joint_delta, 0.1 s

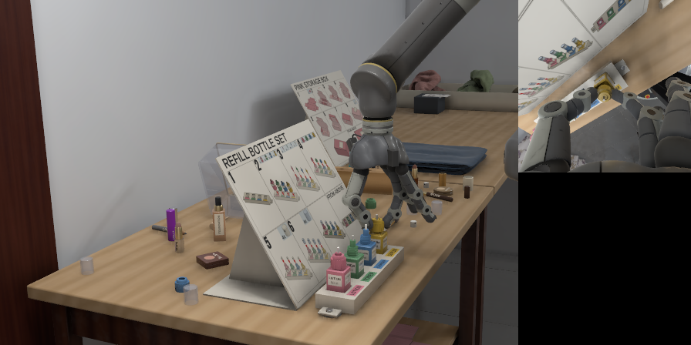R joints -90 38 -58 126 37 50 114, 382 272 97, 0 0 -100, -65 -76 0, 21, tips 0 -23 175, 30 108 169, 0 21 178, -30 105 172. Torso joints 748. Base. Camera -64 1630 543, 45 -86 -24, -89 -46 -3

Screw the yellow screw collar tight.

R457552439499547556706485t500514495i500495503m500477490r500503498 B500500500
